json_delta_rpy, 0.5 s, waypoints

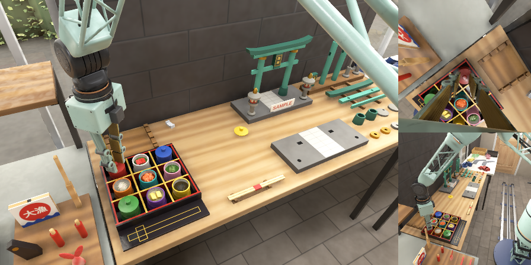R 337 -826 876, -1 0 -100, -70 -71 0, 30. Base. Camera 349 -229 1468, -33 -68 -66, -90 43 1

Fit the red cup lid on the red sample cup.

{"arm": {"position": {"x": -7.0, "y": -0.3, "z": 19.0}, "rotation": {"roll": -0.1, "pitch": 0.1, "yaw": 0.0}, "grip": 0.21}, "base": {"forward": -0.3, "left": 0.0, "turn_left": 0.0}}
